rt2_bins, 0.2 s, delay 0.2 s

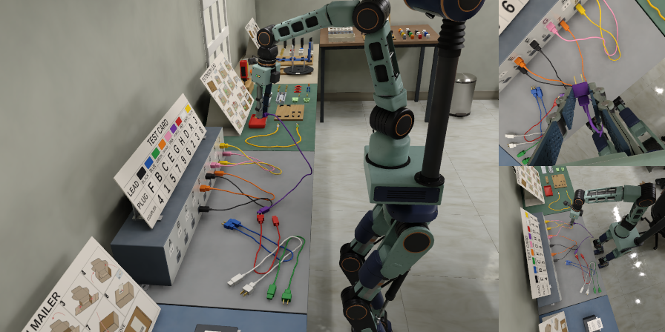R 476 -118 361, 14 -7 -99, -47 -88 -1, 26. Base. Camera 260 1380 968, 16 -86 -48, -99 -15 -7

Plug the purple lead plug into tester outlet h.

0 134 108 95 122 112 147 255 128 128 128
